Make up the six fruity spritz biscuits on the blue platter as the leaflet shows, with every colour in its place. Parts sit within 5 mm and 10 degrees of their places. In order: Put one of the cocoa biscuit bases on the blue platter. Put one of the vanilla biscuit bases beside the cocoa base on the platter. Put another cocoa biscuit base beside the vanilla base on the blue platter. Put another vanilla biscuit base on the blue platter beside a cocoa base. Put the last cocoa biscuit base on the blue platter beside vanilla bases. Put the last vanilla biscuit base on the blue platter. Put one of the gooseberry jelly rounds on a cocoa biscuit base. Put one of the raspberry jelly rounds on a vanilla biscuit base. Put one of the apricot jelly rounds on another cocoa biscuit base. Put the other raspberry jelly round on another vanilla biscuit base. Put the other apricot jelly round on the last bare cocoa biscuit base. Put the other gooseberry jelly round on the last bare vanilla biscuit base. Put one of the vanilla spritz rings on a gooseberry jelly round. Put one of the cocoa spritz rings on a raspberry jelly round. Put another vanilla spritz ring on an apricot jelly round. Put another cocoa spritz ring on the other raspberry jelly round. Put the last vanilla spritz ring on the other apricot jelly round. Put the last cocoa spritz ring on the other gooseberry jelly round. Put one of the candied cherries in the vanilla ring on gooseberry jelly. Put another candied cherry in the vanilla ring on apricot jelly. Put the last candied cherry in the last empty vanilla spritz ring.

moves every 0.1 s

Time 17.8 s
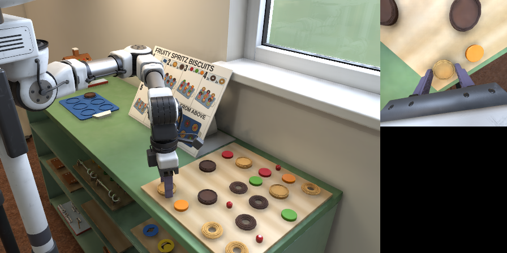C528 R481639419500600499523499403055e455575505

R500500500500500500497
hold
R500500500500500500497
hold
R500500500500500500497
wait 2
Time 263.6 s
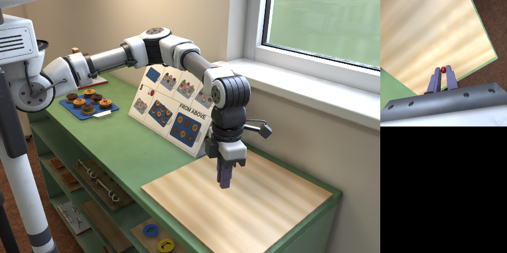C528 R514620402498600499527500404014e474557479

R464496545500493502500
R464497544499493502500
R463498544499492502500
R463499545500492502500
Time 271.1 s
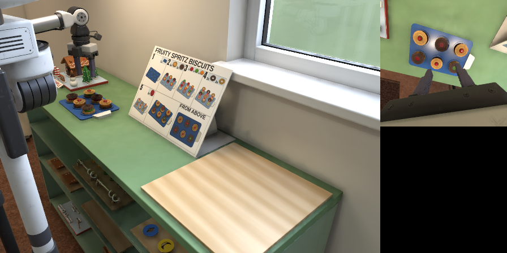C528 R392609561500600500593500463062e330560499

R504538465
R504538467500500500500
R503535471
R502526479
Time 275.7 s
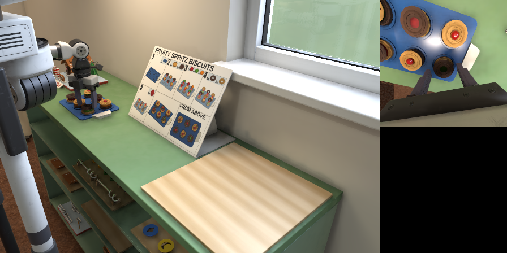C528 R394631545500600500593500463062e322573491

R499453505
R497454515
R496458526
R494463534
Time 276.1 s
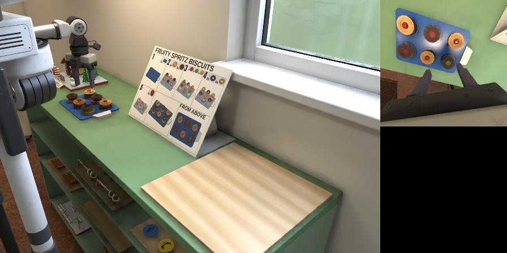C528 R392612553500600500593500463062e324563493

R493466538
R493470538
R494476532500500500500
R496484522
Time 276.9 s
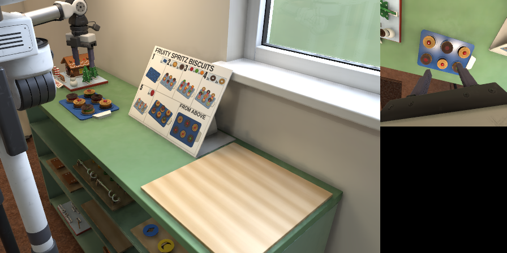C528 R389599570500600500593500463062e333555502

hold
hold
hold
hold
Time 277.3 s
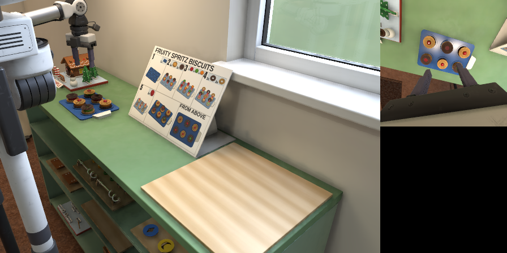C528 R389599570500600500593500463062e333555501

hold
hold
hold
hold
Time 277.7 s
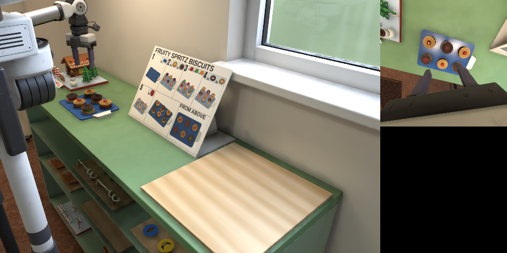C528 R389599570500600500593500463062e333555501

done
